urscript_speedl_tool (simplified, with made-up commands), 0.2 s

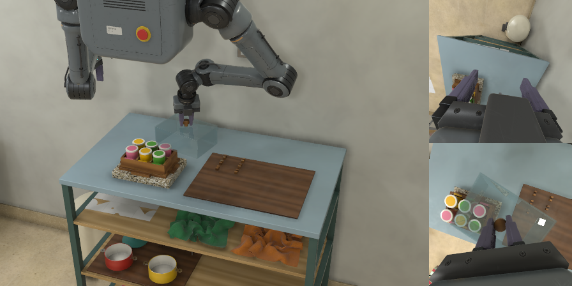R -109 1050 1998, -6 94 34, 99 0 17, 25. L -502 1010 2267, 1 100 0, 29 -1 96, 94. Base. Camera 1288, 0 50 87, 100 0 0

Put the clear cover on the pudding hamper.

right: speedl(in_tool([0.070, -0.236, 0.004, 0.11, 0.00, -0.34]), a=5)
right: rq_move(216)
left: speedl(in_tool([0.000, 0.000, 0.000, 0.00, 0.00, 0.00]), a=5)
left: rq_move(0)
set_base([0.000, 0.000, 0.00])
